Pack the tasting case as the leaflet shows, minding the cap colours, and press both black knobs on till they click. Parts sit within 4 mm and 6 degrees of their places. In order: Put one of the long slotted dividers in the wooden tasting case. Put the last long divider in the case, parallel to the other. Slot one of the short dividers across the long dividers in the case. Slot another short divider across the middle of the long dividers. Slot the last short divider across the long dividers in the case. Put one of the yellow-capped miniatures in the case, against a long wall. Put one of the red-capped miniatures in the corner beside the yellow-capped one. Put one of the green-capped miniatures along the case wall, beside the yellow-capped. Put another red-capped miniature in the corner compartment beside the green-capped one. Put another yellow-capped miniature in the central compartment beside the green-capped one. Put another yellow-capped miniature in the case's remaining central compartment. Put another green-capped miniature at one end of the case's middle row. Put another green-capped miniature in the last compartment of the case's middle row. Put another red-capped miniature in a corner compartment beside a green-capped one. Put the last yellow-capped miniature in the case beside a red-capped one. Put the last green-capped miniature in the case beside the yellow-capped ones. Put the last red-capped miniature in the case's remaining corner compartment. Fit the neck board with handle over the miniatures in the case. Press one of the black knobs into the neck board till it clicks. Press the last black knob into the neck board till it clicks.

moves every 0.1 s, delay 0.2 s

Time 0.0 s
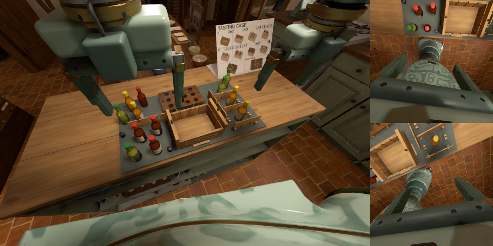C555 R559554319500600500599500517110e617503276 L478542287500600500599499517110e407486273

hold
R500496499 L500497499
R500489499e501496501 L500489499e500492499
R500481499e502490502 L500481498e501482496
R500476499e501485502 L500477498e502474492
R500477499e501485502 L500477499e502474491
R500482500e501487502 L500481501e502477494
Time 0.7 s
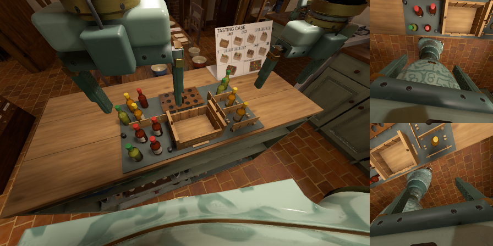C555 R559553320500600500599500517110e617505278 L478541288500600500599500516110e407486273

R500490501e501493503 L500489502e501484498
R500497501e501500503 L499497501
hold
hold
hold
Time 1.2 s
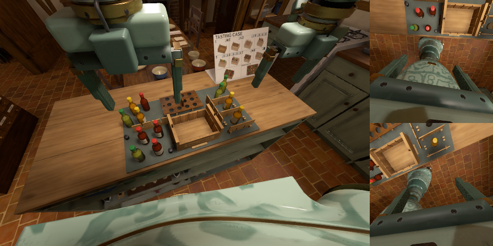C555 R559554322500600500599500517110e617508281 L477543290500600500599500517110e407485273

hold
B501497502
B505487507
B511474514
B515463520
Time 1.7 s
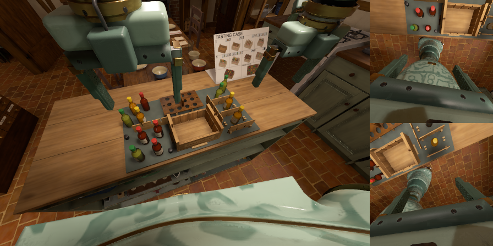C555 R559554322501600501599499517110e619508281 L477542290501600501599499517110e408485274

L505500503 B519453526
B522447529
B523446530
B522447529
B519453525
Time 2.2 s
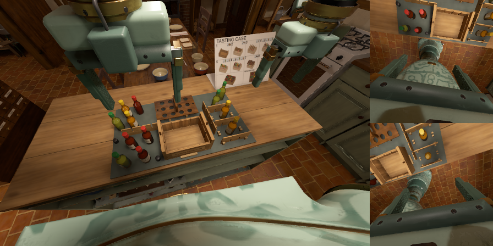C555 R559554322500600500599500517110e617508281 L477542290501600500599499517110e407485273

B516462521
B511475514
B505489506
hold
hold
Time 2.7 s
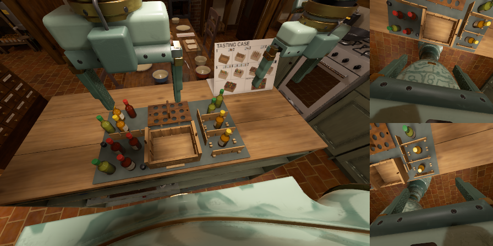C555 R559554322500600500599500517110e616508280 L477542290500600500599500517110e406485272

hold
hold
hold
hold
hold
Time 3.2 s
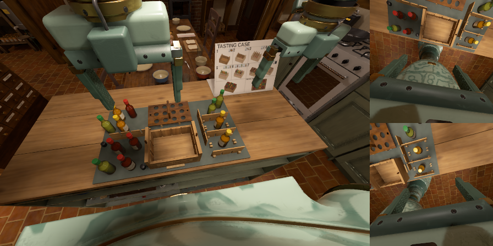C555 R559554322500600500599500517110e617508280 L477542290500600500599500517110e407485273

hold
hold
R492498503500500500460 L493498506500503500460e492510505
R481495507500500500460 L483495513500506500460e483524513
R467495513500500500460 L469496522500511500460e476526509
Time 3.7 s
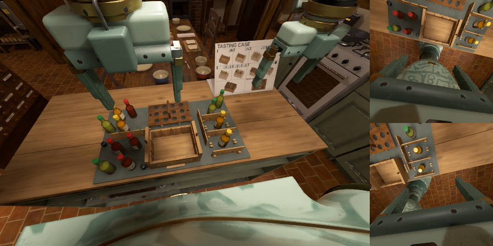C555 R557554323500600500599500517101e616507282 L476542291500600500599500515098e405487274

R456497518500500500460 L460497530500515500460e474518498
R452501519500500500460 L458498531500517500460e475515494
R454507518500500500486 L460500530500518500487
R461520516 L463505528500519501500
R468534513501500501500 L466512526500519501500
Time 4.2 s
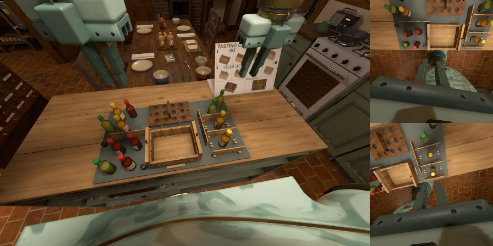C555 R536554331501600500599499516018e598499296 L457541306502600500599498488018e393499275

R474543510 L471521523501519501500
R480547508 L475528519501519501500
R484549506 L479533515500519500500
R487551504501499501500 L483537512500519500500
R490551504 L486538510501519500500e492538505
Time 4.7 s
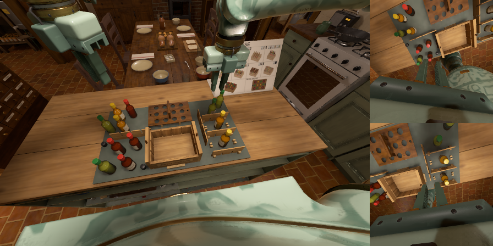C555 R523577337501600500599499516018e586508308 L442553317501600500589499454018e385514276

R492551503e496517509 L488538509501518500500e493539503
R494552501500500501500e492531512 L490540507500518500500
R495551501e494536511 L491540506500518500500e497521500
R498549501 L492542506501519500500e498537499
R499541500501500501500 L493541505501519500500
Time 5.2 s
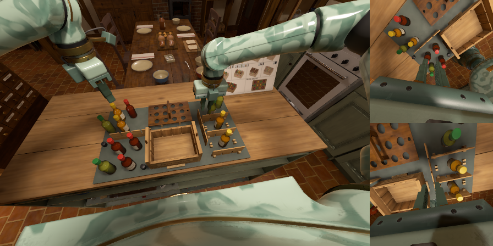C555 R518604339501600500599499517018e581523315 L435574322501600499567499426018e381532277

R500531499 L493545503500518500500
R501519499 L494546503501518500500
R501508500 L496548503501518500500
L497550502500518500500
L499549500500517500500e506539490
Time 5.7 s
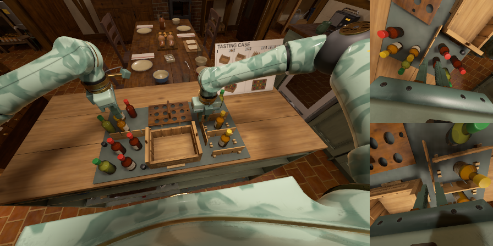C555 R518619339500600500599500517018e579532317 L432599325501600500538499407018e381555275

L499544500501514500500
L500531500501509500500
L500520500501505500500
L500509499
hold
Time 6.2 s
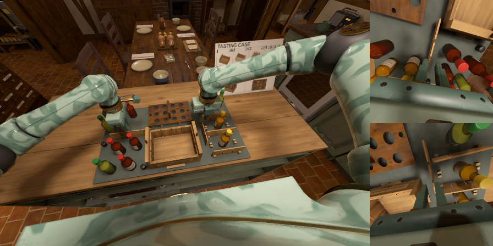C555 R518619339500600500599500517018e579532317 L431619326500600500516500401018e384569271

hold
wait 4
L501499500
hold
R500500500
hold
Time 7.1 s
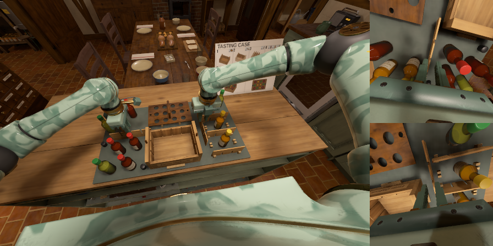C555 R518619339500600500599500517018e579532317 L431619326500600500517500401018e384570271

R500501500
R501506500
R502513501
R501519501
R501521501
R500516500
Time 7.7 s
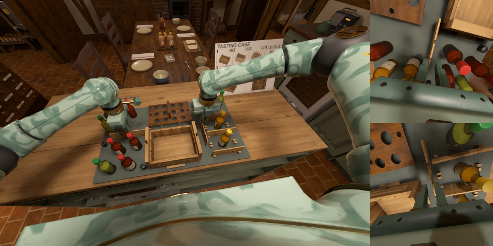C555 R518623340500600500599500517018e578536317 L431619326500600500517500401018e384570271

R500510500
R500504500 L500499499
R500501499
hold
R501500499500500500482
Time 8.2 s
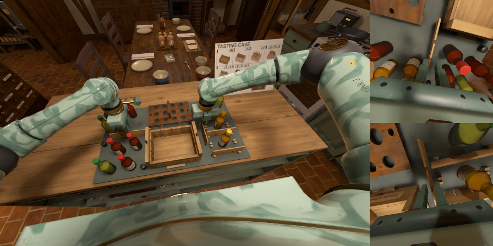C555 R518630340500600500599500517018e577539318 L431619325500600500517500401018e384570271

hold
R500500500
hold
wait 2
R500490499
R500477499
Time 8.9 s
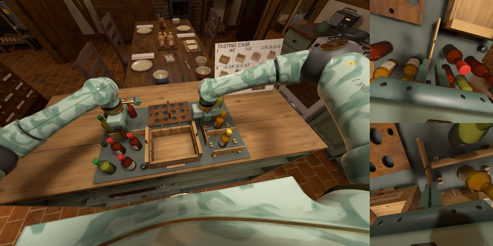C555 R519630340500600500599500517003e577539318 L431619325500600500517500401018e384570271

R500462500
R500452500499499500500
R500454499499493500500
R498462497500486500500
R495469494500482499500
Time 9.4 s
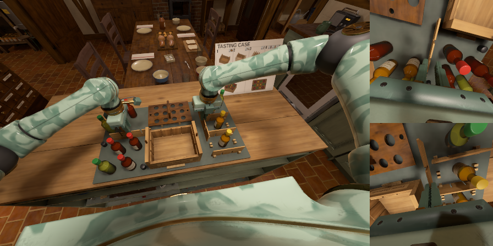C555 R518612340499600500598500519003e581528316 L431619325500600500517500401018e384570271

R493473492500481499500
R490477490500481500500
R488481488500481500500
R486487486500481500500
R485491485500481500500
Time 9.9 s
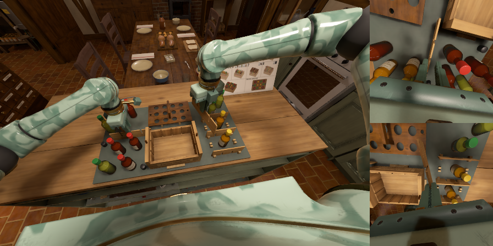C555 R515597336500600500586500550003e580521315 L431619325500600500517500401018e384570271

R484495484500481500500
R484498483500481500500
R484500484500482500500
R484500484500482500500
R484500483499481500500
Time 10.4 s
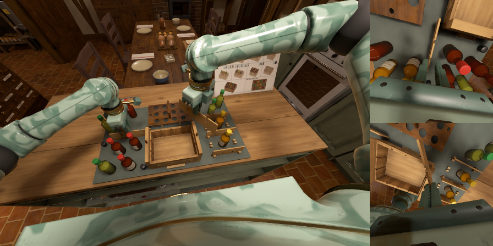C555 R505594327500600500560499580003e574521317 L431619325500600500517500401018e384570271

R484500483499481501500
R484500483500481501500
R483501483501481500500
R483502483500482500500
R482503483500482500500
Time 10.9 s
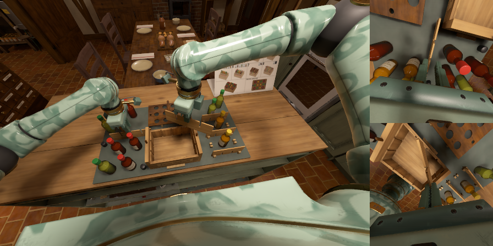C555 R497595319500600500532500595003e566523319 L431619325500600500517500401018e384570271

R482504482500481501500
R482507481500481501500
R483510482500482501500
R485512485500485500500
R490512490500490500500
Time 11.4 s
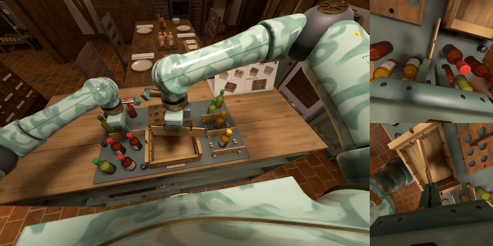C555 R487598309500600500497500600003e556527320 L431619325500600500517500401018e384570271

R496511495500494500500
R499506498
hold
hold
hold
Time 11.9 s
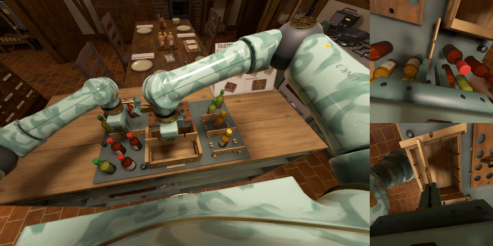C555 R484603306500600500483500599003e552531320 L431619325500600500517500401018e384570271

hold
R500502499
R500505499
R500511499
R500516499
R500516499501500500500
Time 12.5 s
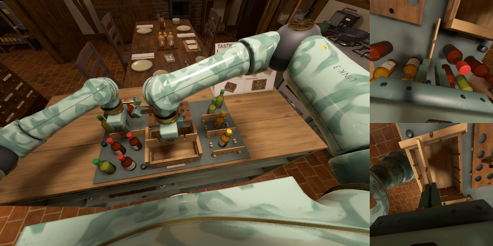C555 R483605306500600500483500599003e552533320 L431619325500600500517500401018e384570271

R500513499
R500506500
hold
hold
R500500499
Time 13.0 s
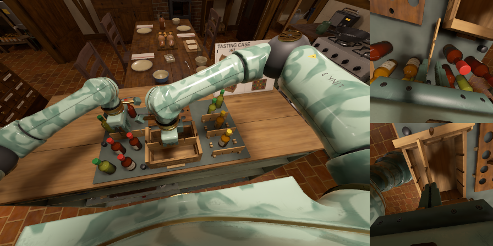C555 R483611306501600501483499599003e551536320 L431619325500600500517500401018e384570271

hold
R500500500500500499500
R500500500
R500501500
R500502499
R500503499
R500503500
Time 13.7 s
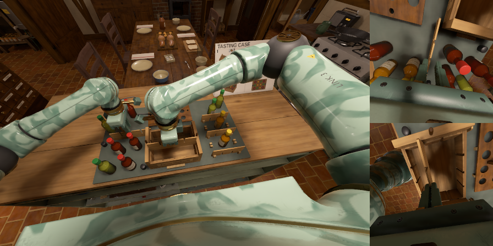C555 R483611306501600501484499599003e550537320 L431619325500600500517500401018e384570271

R500503500
R501503499
R501502499
hold
hold
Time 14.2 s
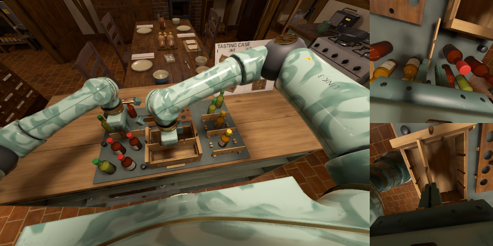C555 R483613306501600501483499599003e550538320 L431619325500600500517500401018e384570271

R500504500 L499506500
R500510500 L498513501
R500518499 L498519501
R499524499 L499521500
R500524500 L500517499
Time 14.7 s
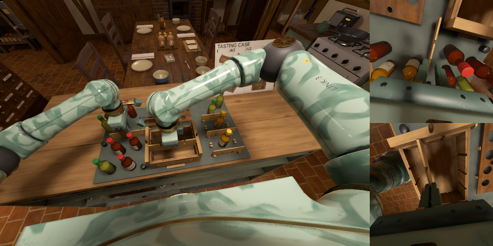C555 R483617306502600501483499599003e550541320 L431623326500600500517500401018e385572270

R500520500 L500510499500500500482
R500513500 L500504499
R500508499
hold
hold
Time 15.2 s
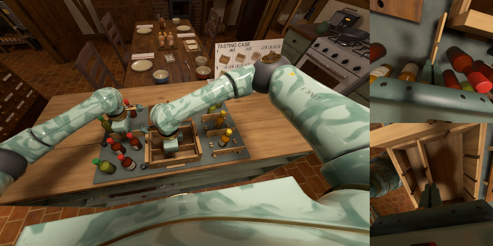C555 R483627306502600501483499599003e549548320 L430629326500600500516500401003e386575269

hold
hold
hold
R500500500500500500515
hold
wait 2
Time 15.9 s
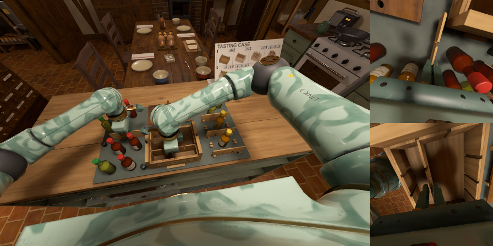C555 R483628306502600501483499599018e549548320 L430629326500600500516500401003e386575269

R500495499 L500495499
R501486499 L500485499
R505474503 L502470500
R511464509 L506456499
R520461516 L513449497
R529468522 L522450496
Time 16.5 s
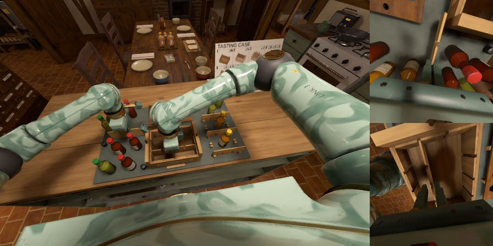C555 R486618307501600501483499599018e552541321 L432618326500600500517500401003e384568271

R536475528 L532455494
R539482530 L539463492e516477524
R540488532 L546473490e523483525
R539492532500499500500 L551484489
R540494532 L553493489
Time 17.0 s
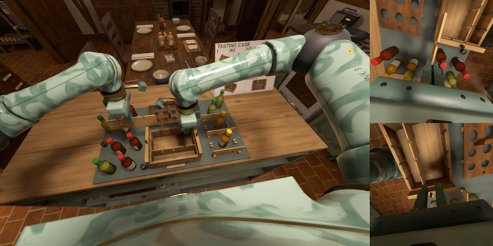C555 R504605322501600500483500599018e574533318 L449596322500600500516500401003e390555283

R541498532501500500500 L554501488500500499500
R540499532 L551508489e537506517
R540500533 L546513490e536512513
R540500533 L534515492
R540500532 L519515495
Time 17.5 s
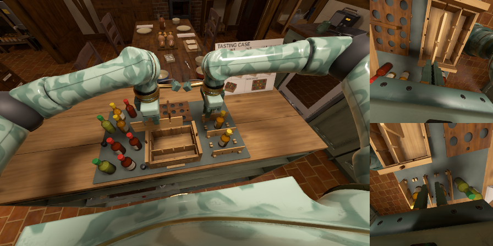C555 R524604338500600501483499598018e591534312 L474597317500600499516499401003e409554294

R538503530 L507511498
R535511528501500500500 L501506499
R526521522
R515531512
R506531504
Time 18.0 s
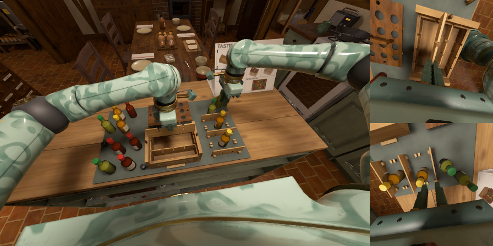C555 R546608355500600501483500598018e599539308 L482603315501600500516499401003e413558294

R501524500
R499513499
R499505499
hold
hold
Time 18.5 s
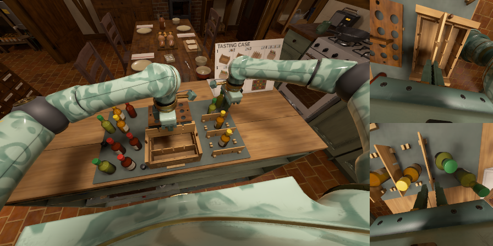C555 R547619356501600501483499598018e598545308 L482603315501600499516499401003e413558294

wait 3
R499499499
hold
R500499500
hold
hold
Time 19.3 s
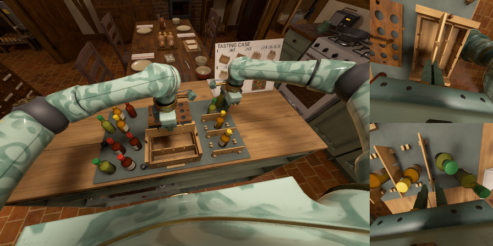C555 R547619356501600501483499598018e598545308 L482603315501600499516499401003e413558294

L499501501
L498503503501499500500
L498509502
L499515500
L500516499
L500512499
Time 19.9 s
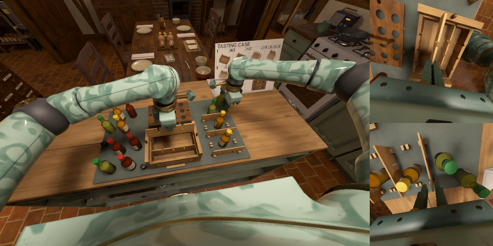C555 R547619356501600501483499598018e598545308 L481606316501600500517500402003e413561293

L500507499
hold
hold
hold
L500500499500500501500
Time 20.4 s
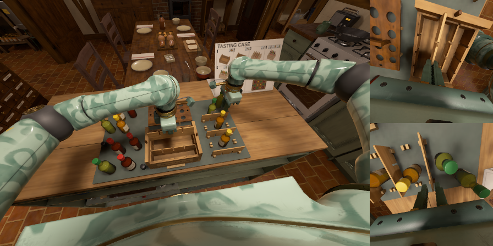C555 R547619356501600501483499598018e598545308 L481611316501600500517500402003e413564292

L500500500500501501500
L500500500
L500501500
L500503499
L500504499
L500504499
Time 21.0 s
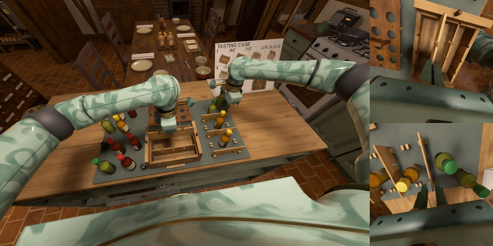C555 R547619356501600501483499598018e598545308 L481611316500600500516500401003e413564292

L500503499
hold
L500500500
hold
hold
